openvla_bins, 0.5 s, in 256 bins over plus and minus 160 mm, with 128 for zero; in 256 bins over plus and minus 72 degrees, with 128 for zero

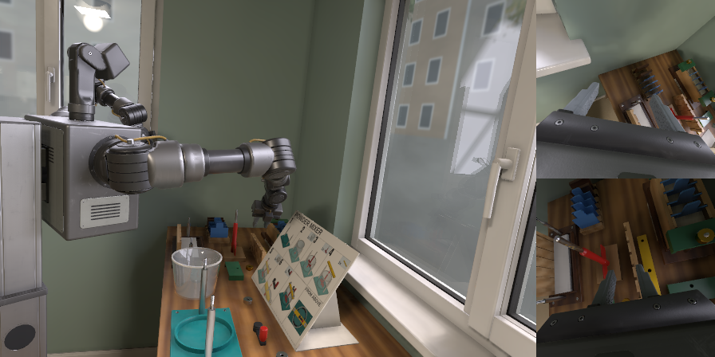R -32 184 1418, -28 67 69, 95 12 27, 36. L -466 -47 1554, 28 63 72, 92 3 -39, 90. Base. Camera 580, 10 -98 -16

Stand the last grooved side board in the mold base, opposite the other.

126 169 145 128 128 124 83 128 128 128 128 128 128 208 128 128 128
